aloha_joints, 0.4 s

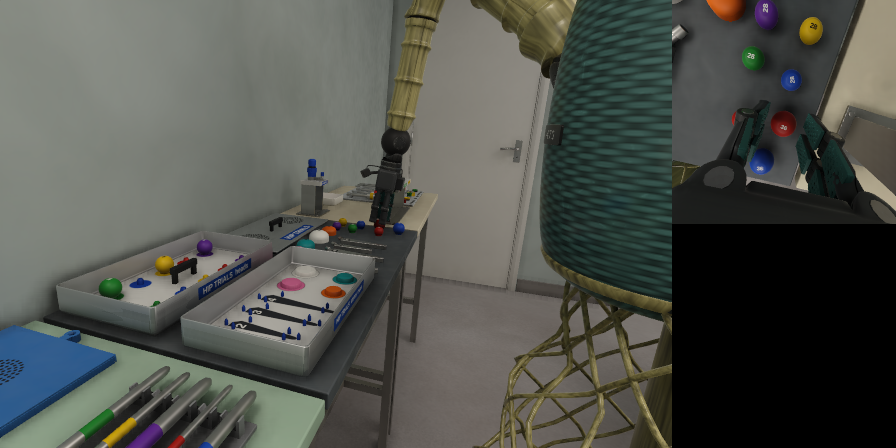R joints 143 34 -30 125 -61 0 25, 469 -567 47, 13 -2 -99, -15 -99 0, 47. Torso joints 705. Base. Camera 403 613 320, 17 -95 -25, -98 -18 4
[2.496, 0.597, -0.529, 2.187, -1.066, -0.004, 0.440, 0.42, 0.705, 0.000, 0.000, 0.000]

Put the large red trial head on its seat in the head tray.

[2.422, 0.580, -0.520, 2.170, -1.050, 0.057, 0.443, 0.42, 0.705, 0.000, 0.000, 0.000]
